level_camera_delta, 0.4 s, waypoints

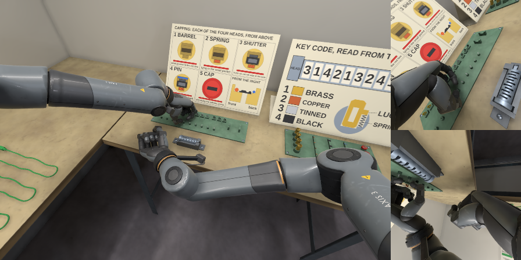R -142 405 415, -29 -46 84, -59 78 22, 0, tips 38 63 102, 25 42 64, 6 40 65, -13 37 59. L -44 488 521, 0 100 0, -74 0 -67, 5, tips 17 -31 108, 25 -61 109, 6 -44 75, -13 -40 67. Base. Head 6 46. Camera 1322, 0 72 69, 100 0 0

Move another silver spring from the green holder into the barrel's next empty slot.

R500500500t499501499i500500499m500500500r500500500 L500500500500500500495t500493500i499509500m500500500r500500500 B500500500
